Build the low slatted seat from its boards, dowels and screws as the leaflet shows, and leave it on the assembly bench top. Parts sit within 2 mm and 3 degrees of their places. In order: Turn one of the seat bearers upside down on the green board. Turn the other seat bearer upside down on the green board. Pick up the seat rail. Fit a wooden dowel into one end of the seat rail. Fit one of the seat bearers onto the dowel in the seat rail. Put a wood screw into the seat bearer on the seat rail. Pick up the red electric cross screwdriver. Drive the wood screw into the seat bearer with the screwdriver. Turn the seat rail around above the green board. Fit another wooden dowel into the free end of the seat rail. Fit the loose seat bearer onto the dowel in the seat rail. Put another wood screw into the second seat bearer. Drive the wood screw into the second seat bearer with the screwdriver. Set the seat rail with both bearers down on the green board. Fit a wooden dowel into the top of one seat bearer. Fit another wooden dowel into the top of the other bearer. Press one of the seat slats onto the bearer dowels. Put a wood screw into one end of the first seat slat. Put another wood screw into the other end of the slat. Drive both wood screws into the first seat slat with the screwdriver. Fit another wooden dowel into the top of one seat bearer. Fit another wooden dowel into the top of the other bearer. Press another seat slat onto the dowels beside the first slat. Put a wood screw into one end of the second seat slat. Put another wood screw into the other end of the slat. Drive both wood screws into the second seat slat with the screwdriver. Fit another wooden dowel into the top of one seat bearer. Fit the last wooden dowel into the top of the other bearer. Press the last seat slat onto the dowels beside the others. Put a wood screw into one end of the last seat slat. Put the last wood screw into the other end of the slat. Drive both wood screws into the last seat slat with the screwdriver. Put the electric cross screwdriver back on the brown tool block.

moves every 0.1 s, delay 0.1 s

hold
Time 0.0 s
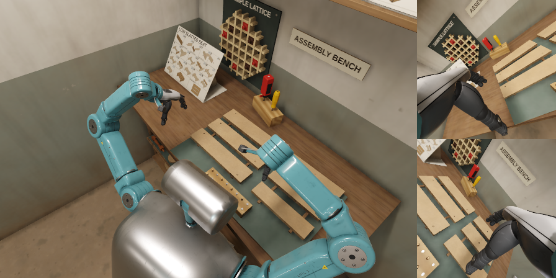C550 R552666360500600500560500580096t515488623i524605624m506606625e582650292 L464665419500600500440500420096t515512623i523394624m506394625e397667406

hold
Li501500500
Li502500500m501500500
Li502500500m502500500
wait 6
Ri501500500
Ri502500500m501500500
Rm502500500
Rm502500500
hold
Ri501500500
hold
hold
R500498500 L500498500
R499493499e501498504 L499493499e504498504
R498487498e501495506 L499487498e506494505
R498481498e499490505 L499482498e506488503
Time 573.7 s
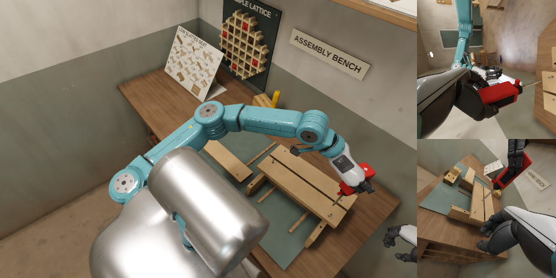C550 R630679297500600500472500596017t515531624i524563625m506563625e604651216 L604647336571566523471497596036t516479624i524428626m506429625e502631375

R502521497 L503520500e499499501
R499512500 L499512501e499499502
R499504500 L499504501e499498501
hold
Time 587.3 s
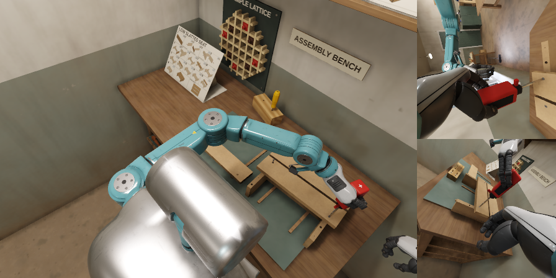C550 R631687294500600501471499596017t515531624i524563625m506563625e603652214 L608666335574563523471498596036t513479624i522428626m505429625e503637376

Le501505500
L500516501
hold
hold
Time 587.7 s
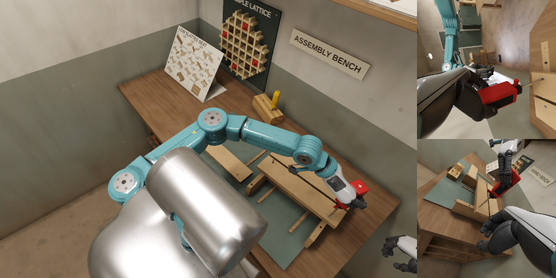C550 R631687294500600501471499596017t515531624i524563625m506563625e603652214 L608667335574563523471498596036t513479624i522428626m505429625e503637376

hold
L499516501
hold
L500516501
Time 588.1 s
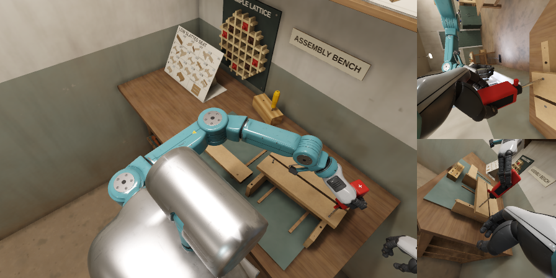C550 R631687294500600501471499596017t515531624i524563625m506563625e603652214 L608667335574563523471498596036t513479624i522427626m505429625e503637376

hold
hold
hold
L499517501
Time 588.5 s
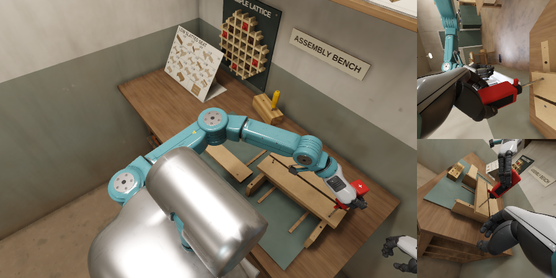C550 R631687294500600501471499596017t515531624i524563625m506563625e603652214 L608667335574563524471498596036t513479624i522427626m505429625e503637376

hold
hold
hold
hold
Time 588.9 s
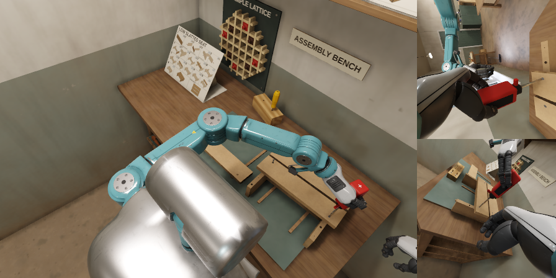C550 R631687294500600501471499596017t515531624i524563625m506563625e603652214 L608667335574563524471498596036t513479623i522427626m505429625e503637376

hold
hold
hold
hold
